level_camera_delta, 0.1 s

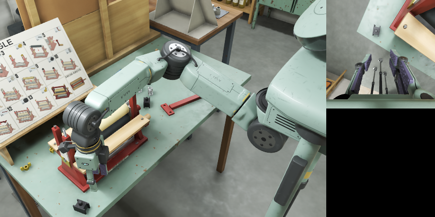R -194 768 541, 0 100 0, 15 0 99, 48. Base. Camera 928, 0 67 74, 100 0 0

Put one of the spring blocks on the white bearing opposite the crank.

R469524492500514500500 B500500500
